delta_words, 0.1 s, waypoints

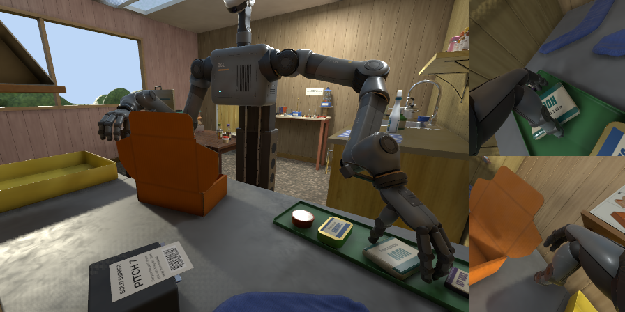R -389 147 710, 3 87 -50, 5 -50 -86, 60, tips 17 9 123, 27 85 124, 6 86 125, -16 85 121. L 343 313 369, -4 100 -2, -38 0 93, 94, tips 17 9 123, 29 -102 125, 6 -102 125, -18 -103 121. Base. Camera 339, 0 27 96, 100 -1 0

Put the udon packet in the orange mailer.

R right 0 tipaway 0 open 1t499500500i500500500m500500500r500501500 L down 8 cw 1 close 1t500500500m500500500r500500500 B500500500
